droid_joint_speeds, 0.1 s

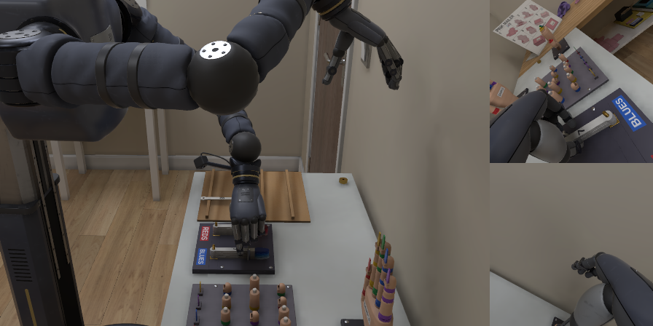R joints 93 21 -70 90 -122 95 -119, 608 -50 425, 0 0 -100, 100 0 0, 96, tips 15 -12 123, 21 106 124, 4 106 125, -13 107 122, -28 104 102. L joints 46 27 -84 100 60 -41 -18, 387 -53 38, 2 -9 -100, -8 99 -9, 9, tips 15 -30 124, 15 -64 126, 6 -44 74, -10 -40 66, -21 -39 59. Torso joints 770. Camera 449 -951 699, -5 89 -45, 100 6 0

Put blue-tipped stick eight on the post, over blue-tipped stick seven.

[0.00, -0.01, 0.00, 0.00, 0.00, 0.01, 0.01, 0.00, 0.000, 0.000, 0.000, 0.000, 0.000, 0.000, 0.000, 0.000, 0.000, 0.000, 0.000, 0.000, 0.000, 0.000, 0.000, 0.08, 0.31, 0.08, 0.42, 0.07, -0.14, 0.08, 0.90, 0.000, 0.000, 0.000, 0.000, 0.000, 0.000, 0.000, 0.000, 0.000, 0.000, 0.000, 0.000, 0.000, 0.000, 0.000, 0.000]
